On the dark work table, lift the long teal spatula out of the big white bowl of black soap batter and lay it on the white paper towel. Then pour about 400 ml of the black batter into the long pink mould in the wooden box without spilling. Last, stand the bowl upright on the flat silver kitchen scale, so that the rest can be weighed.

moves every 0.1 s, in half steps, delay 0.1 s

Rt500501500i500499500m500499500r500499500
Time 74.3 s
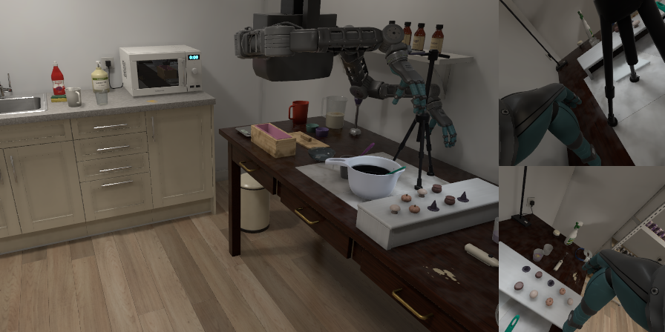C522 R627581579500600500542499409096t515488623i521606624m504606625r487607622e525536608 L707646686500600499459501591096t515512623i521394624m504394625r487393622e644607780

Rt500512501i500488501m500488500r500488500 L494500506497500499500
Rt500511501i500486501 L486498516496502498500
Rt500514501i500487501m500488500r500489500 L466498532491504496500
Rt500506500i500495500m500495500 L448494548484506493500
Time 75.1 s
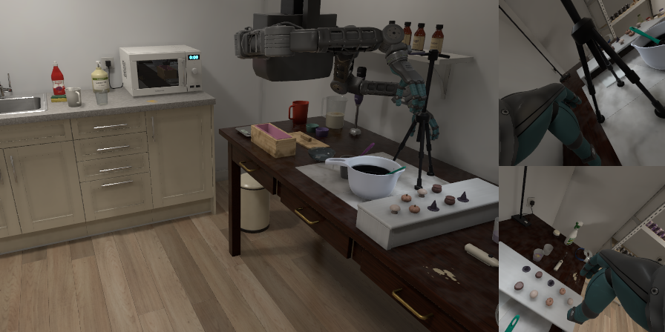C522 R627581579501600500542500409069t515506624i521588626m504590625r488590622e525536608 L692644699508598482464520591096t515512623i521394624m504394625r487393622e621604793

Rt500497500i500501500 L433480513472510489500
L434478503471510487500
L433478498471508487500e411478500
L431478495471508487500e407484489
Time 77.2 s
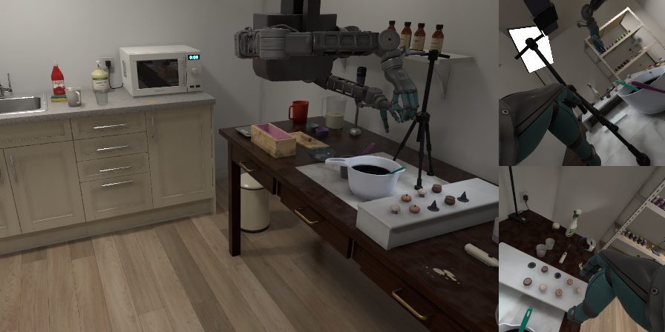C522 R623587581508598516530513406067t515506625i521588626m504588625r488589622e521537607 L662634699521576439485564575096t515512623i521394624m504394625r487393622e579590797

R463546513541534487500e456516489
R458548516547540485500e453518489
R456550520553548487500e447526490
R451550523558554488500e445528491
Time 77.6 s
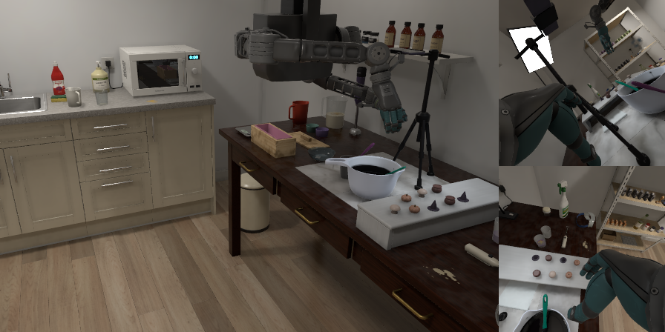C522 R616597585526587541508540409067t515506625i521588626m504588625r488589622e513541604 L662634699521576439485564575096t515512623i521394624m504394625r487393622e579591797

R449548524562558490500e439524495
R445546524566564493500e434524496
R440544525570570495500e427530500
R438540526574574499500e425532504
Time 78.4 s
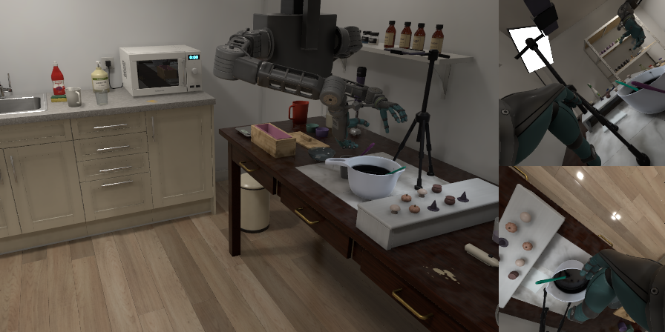C522 R593612595585532543460591512067t515506625i521588626m504588625r488589622e484552605 L662634699521576439485564575096t515512623i521394624m504394625r487393622e579591797

R426522517600586521500e415526530
R422518515605586523500e412518537
R422516510609586525500
R419514509613582527500
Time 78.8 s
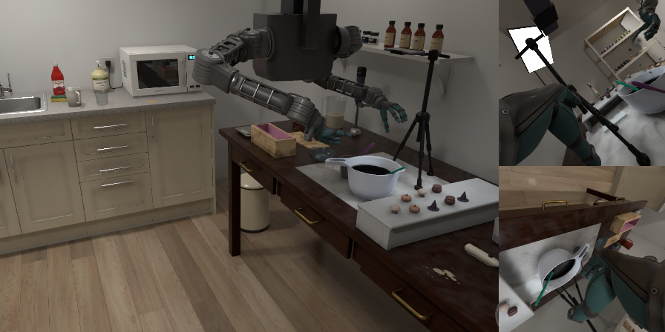C522 R578616597596528504483547586067t515506625i521588626m504588625r488589622e466557611 L662634699521576439485564575096t515512623i521394624m504394625r487393622e579590797

R418510508619578526500
R417506506622576524500
R415504503626574522500
R414504501625572517500
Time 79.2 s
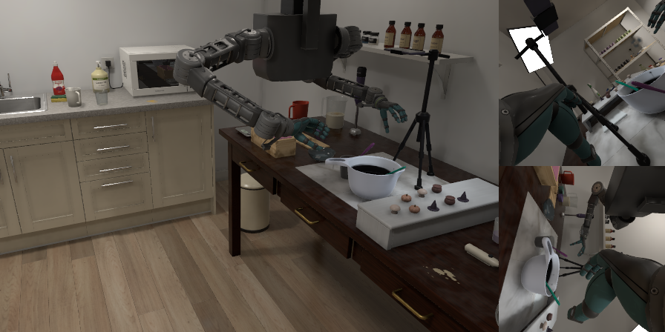C522 R560619598584552484537467587067t515506625i521588626m504588625r488589622e448559622 L662634699521576439485564575096t515512623i521394624m504394625r487393622e579591797

R412502498627570512500
R412500495628566506500
R412500490626564498500
R410500487621564494500
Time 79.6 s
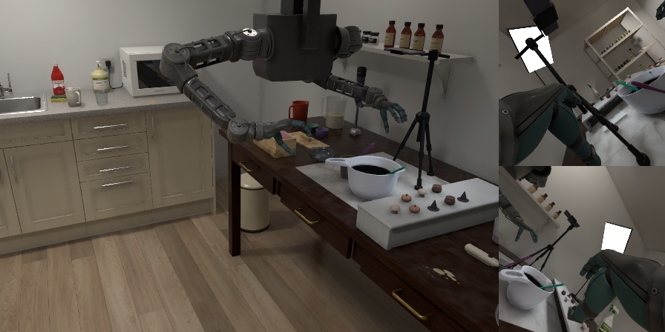C522 R541620598575566500566425503067t515506625i521588626m504588625r488589622e434556636 L662634699521576439485564575096t515512623i521394624m504394625r487393622e579590797

R406502487617564488500
R405502486612564481500
R405504486606562478500
R403506487598562473500e471466567
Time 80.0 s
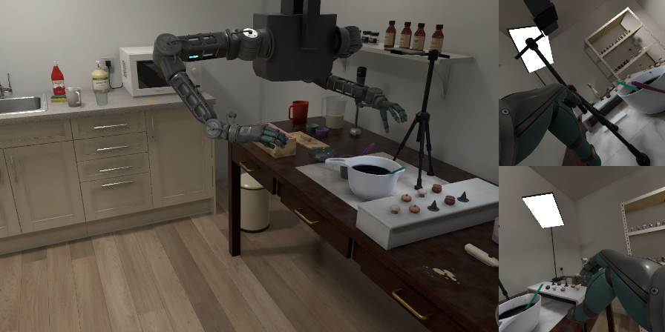C522 R522620596586550513540453421067t515506625i521588626m504588625r488589622e425550650 L662634699521576439485564575096t515512623i521394624m504394625r487393622e579591797

R402508489590562471500
R403508494583560468500
R406510499576558468500
R409512501566556467500
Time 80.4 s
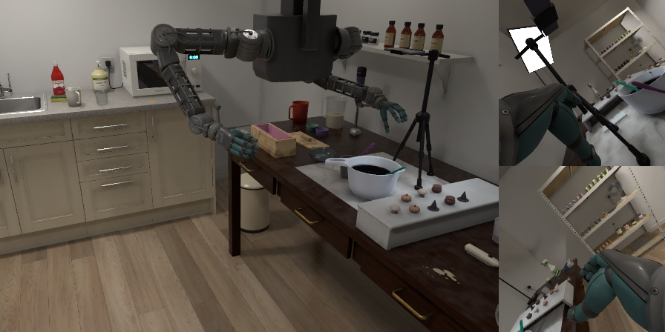C522 R502620594597525496494510401067t515506625i521588626m504588625r488589622e420542663 L662634699521576439485564575096t515512623i521394624m504394625r487393622e579591797

R414512505558552469500
R419512509552550470500
R427510511544546473500
R436510513538542474500
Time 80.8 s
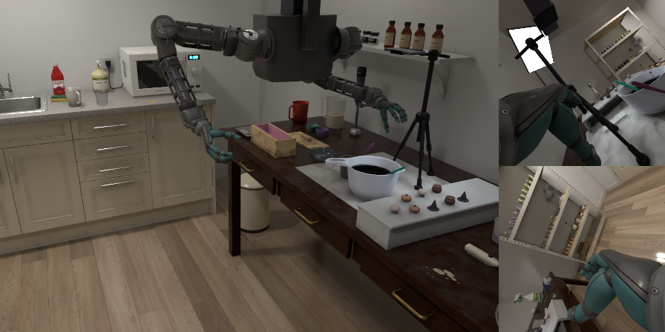C522 R484622594594511466466553422067t515506625i521588626m504588625r488589622e419535672 L662634699521576439485564575096t515512623i521394624m504394625r487393622e579591797

R443508514530536477500
R452506513524530481500
R462506511519524486500
R472504508514518489500
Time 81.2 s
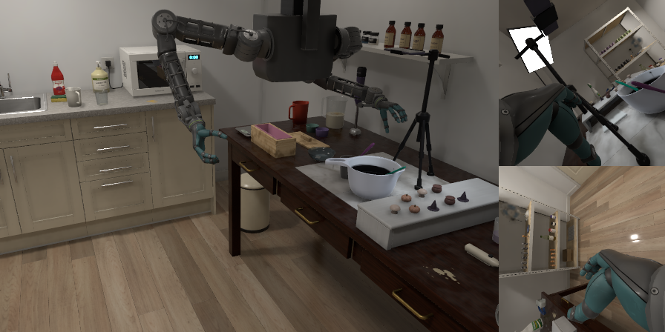C522 R473623596584506446459573445067t515506625i521588626m504588625r488589622e419530678 L662634699521576439485564575096t515512623i521394624m504394625r487393622e579591797

R483502506509512492500
R492500502505506497500
R498500501502502499500
R500500500
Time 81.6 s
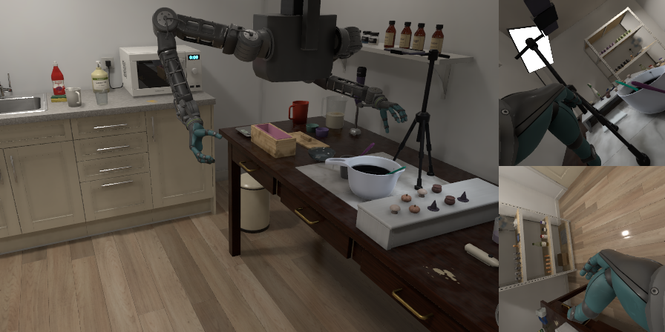C522 R469624597580506440459578453067t515506625i521588626m504588625r488589622e420528680 L662634699521576439485564575096t515512623i521394624m504394625r487393622e579591797

hold
hold
R500504500e498508504 L500504500
R500516500e498520504 L500516500e499512498
R500532500e498534501 L500532500e499530498
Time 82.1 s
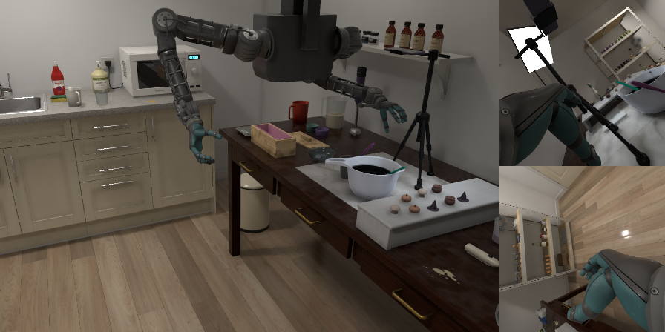C522 R469624597579505440459578453067t515506625i521588626m504588625r488589622e420528681 L662634699521576439485564575096t515512623i521394624m504394625r487393622e579591797

R500542500e500542500 L499540498e500542500
R500536500e501538502 L500536500e498538501
R500522500e501524502 L500522500e499524503
L500508500e500510500
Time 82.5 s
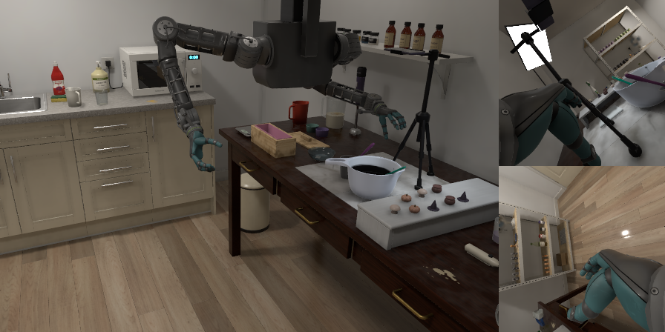C522 R469632597580505440459578452067t515506625i521588626m504588625r488589622e419536681 L662642699521576439485564575096t515512623i521394624m504394625r487393622e579598796

hold
hold
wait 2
B500500502
B500500508
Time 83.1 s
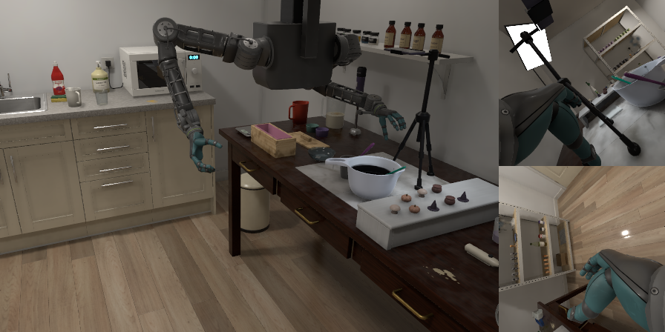C522 R469632597580505440459578453067t515506625i521588626m504588625r488589622e419537681 L662642699521576439485564575096t515512623i521394624m504394625r487393622e579599796

B500500517
B500499527
B500499536
B500499544
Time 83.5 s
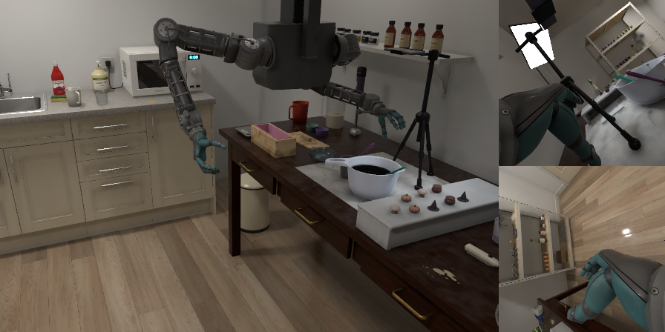C522 R475632594582505443461578451067t515506625i521588626m504588625r488589622e421537675 L662642704524576440482564574096t515512623i521394624m504394625r487393622e576599798

B500499551
B500499559
B500499566
B500499571
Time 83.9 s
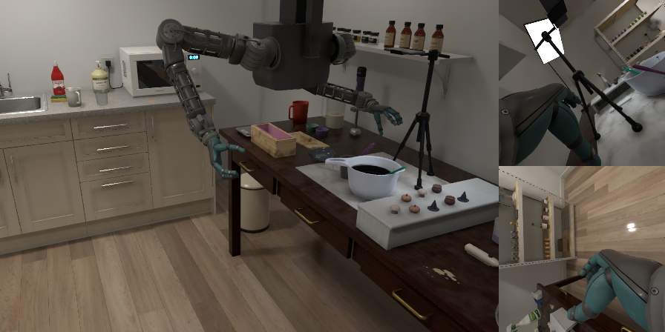C522 R493632584589505456468578446067t515506625i521588626m504588625r488589622e429537656 L663642720532576444471564571096t515512623i521394624m504394625r487393622e564599800

B499499576
B499498580
B500498583
B500498584
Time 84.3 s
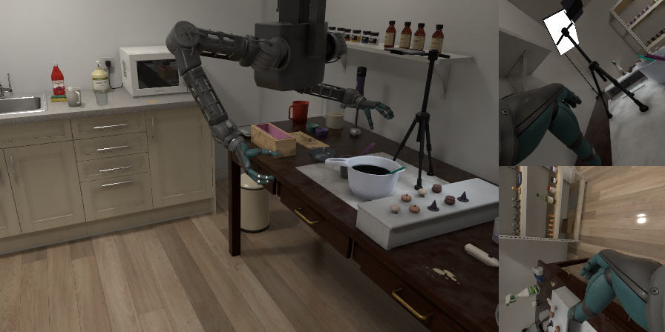C522 R523633575597505476481578440067t515506625i521588626m504588625r488589622e445537631 L659642745544576452456564563096t515512623i521394624m504394625r487393622e545599801

B499499585
B499499585
B499498584
B499498581
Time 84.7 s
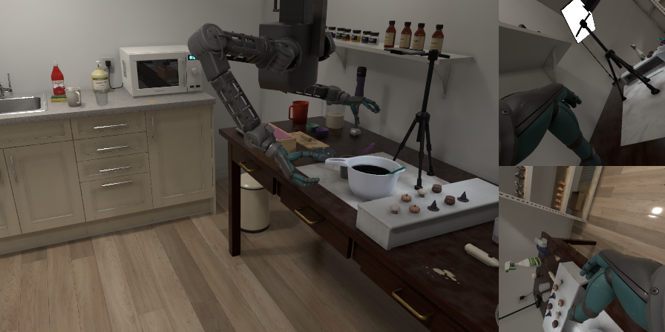C522 R559633572600505501496578437067t515506625i521588626m504588625r488589622e469537608 L649642770554576464442564550096t515512623i521394624m504394625r487393622e525599797

B498499578
B499499574
B499499568
B499499562
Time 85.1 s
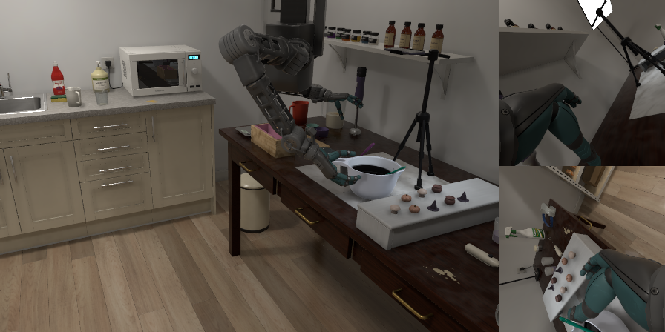C522 R591633578597505523511578438067t515506625i521588626m504588625r488589622e495537592 L634642791561576478432564536096t515512623i521394624m504394625r487393622e507599789

B499499555
B499500548
B500500540
B500500531
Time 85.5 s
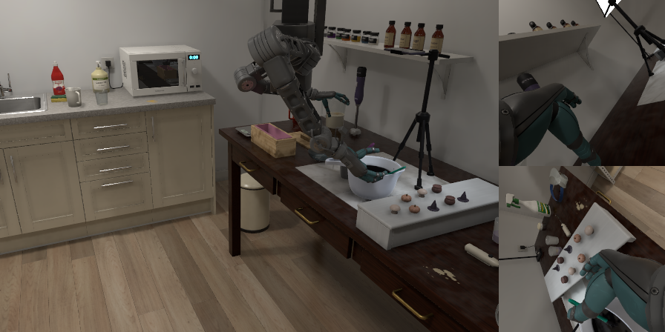C522 R614632586592505539521578441067t515506625i521588626m504588625r488589622e516537585 L621642804564576488428564524096t515512623i521394624m504394625r487393622e495599781

B500500522
B500500513
hold
hold
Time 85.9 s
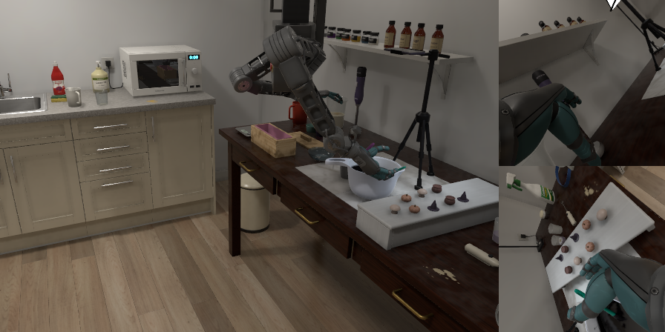C522 R623632591589505545525578442067t515506625i521588626m504588625r488589622e526537583 L614642809564576493426564519096t515512623i521394624m504394625r487393622e491599777

hold
hold
hold
R508510505t500502500i500497500m500496500r500497500
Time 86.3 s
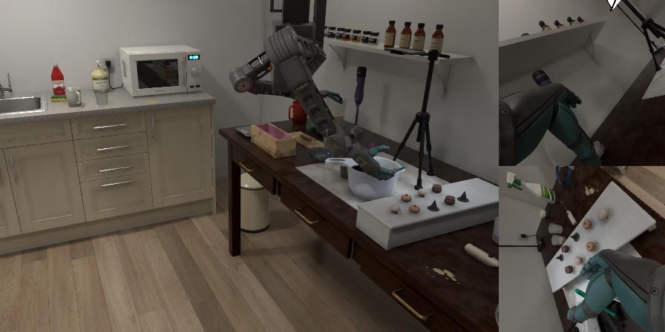C522 R623632591589505546525578442067t515506625i521588626m504588625r488589622e526537583 L614642809564576493426564519096t515512623i521394624m504394625r487393622e491599777

R515524509t500504500i500496500m500495500r500495500
R527540517i500496500m500495500
R534550521t500504500i500496500m500495500r500495500
R539548525501498502500t500504500i500496500m500495500r500495500
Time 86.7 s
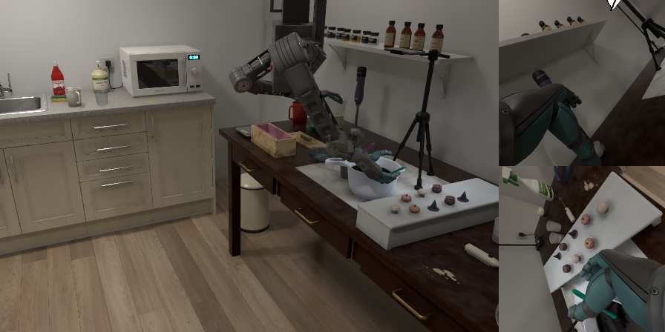C522 R627638594589505546525578442059t515509625i521584626m504583625r488584622e530541580 L614642809564576493426564519096t515512623i521394624m504394625r487393622e491599777

R536538525t500504500i500495500m500495500r500495500
R533522520t500504500i500495500m500495500r500495500
R531510516t500504500i500495500m500495500r500495500
R524504513t500504500i500495500m500495500r500495500
